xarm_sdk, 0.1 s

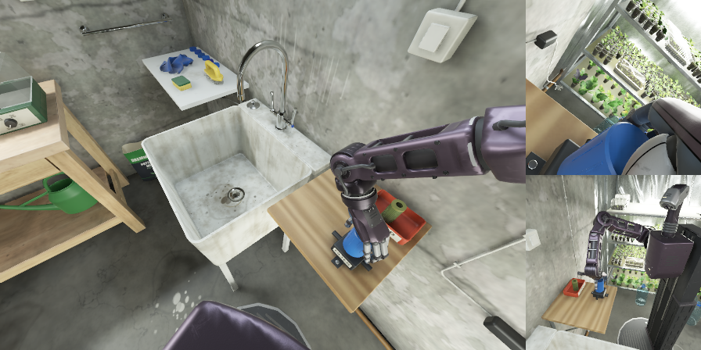R 396 -39 92, 0 0 -100, -40 -92 0, 69, tips 13 -1 105, 17 80 106, 4 81 106, -11 80 102, -23 81 90. Base. Camera 114 44 548, 52 37 -77, 58 -82 0
arm.set_servo_cartesian([395.5, -39.4, 92.3, 179.9, 0.1, -23.6])
arm.set_gripper_position(725)
arm.move_thumb(12.6, -1.0, 104.7)
arm.move_index(17.4, 80.1, 105.6)
arm.move_middle(3.9, 80.5, 105.8)
arm.move_ring(-10.7, 80.4, 102.3)
arm.move_little(-23.2, 80.7, 89.5)
base.move(0.0, 0.0, 0.0)

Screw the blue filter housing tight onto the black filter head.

arm.set_servo_cartesian([394.4, -38.7, 93.0, 180.0, 0.2, 7.9])
arm.set_gripper_position(723)
arm.move_thumb(12.6, -0.9, 104.7)
arm.move_middle(4.0, 81.0, 105.7)
arm.move_ring(-10.7, 80.6, 102.3)
arm.move_little(-23.7, 80.5, 89.2)
base.move(0.1, 0.0, 0.0)
